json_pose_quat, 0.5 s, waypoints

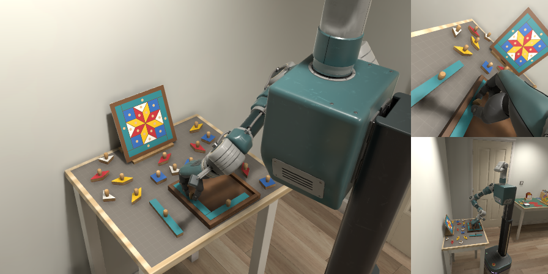R 379 -31 38, 0 -1 -100, 100 -8 0, 5, tips 15 33 125, 16 61 125, 6 45 64, -10 42 58, -22 41 52. Camera -163 673 923, 46 -65 -61, -80 -60 3
{"arm": {"position": [0.379, -0.031, 0.038], "rotation": [0.005, 0.735, 0.678, -0.002], "gripper": 0.005, "thumb": [0.015, 0.033, 0.125], "index": [0.016, 0.061, 0.125], "middle": [0.006, 0.045, 0.064], "ring": [-0.010, 0.042, 0.058], "little": [-0.022, 0.041, 0.052]}}

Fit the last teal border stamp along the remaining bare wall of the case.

{"arm": {"position": [0.378, -0.030, 0.062], "rotation": [0.003, 0.732, 0.681, -0.002], "gripper": 0.015, "thumb": [0.015, 0.025, 0.125], "index": [0.015, 0.068, 0.125], "middle": [0.006, 0.044, 0.069], "ring": [-0.010, 0.039, 0.063], "little": [-0.022, 0.041, 0.057]}}
